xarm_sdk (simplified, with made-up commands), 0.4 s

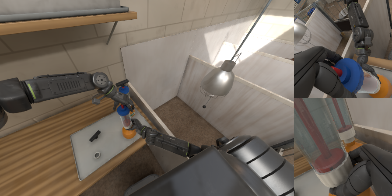R 480 -49 946, 41 79 -45, 89 -45 3, 33, tips 13 11 104, 18 57 104, 4 56 105, -10 58 102, -23 58 92. L 476 -47 1131, 4 10 -99, 40 91 11, 81, tips 13 9 104, 18 -90 104, 3 -90 105, -11 -87 102, -23 -84 88. Base. Camera 127 -33 1569, 62 -28 -73, -41 -91 0
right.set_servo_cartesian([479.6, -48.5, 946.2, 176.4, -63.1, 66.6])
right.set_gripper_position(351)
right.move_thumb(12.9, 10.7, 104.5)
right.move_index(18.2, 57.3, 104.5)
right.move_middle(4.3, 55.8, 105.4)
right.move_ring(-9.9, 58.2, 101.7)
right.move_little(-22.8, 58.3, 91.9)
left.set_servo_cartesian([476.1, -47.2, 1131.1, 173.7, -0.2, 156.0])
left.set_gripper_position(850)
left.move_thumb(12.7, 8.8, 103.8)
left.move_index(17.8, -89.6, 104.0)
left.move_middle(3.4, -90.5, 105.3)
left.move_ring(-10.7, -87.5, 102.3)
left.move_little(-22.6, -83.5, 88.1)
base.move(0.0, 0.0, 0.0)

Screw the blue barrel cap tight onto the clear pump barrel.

right.set_servo_cartesian([479.6, -48.0, 946.0, 176.9, -63.6, 66.3])
right.set_gripper_position(193)
right.move_thumb(13.2, 46.7, 93.4)
right.move_index(17.9, 44.3, 100.7)
right.move_middle(4.2, 46.5, 101.4)
right.move_ring(-11.0, 54.9, 101.4)
right.move_little(-25.9, 52.7, 91.5)
left.set_servo_cartesian([474.8, -47.9, 1132.2, 174.5, -0.2, 202.3])
left.move_thumb(12.7, 10.3, 103.6)
left.move_index(17.7, -89.1, 104.2)
left.move_middle(3.2, -89.8, 105.3)
left.move_ring(-10.7, -90.2, 102.5)
left.move_little(-23.8, -87.5, 85.7)
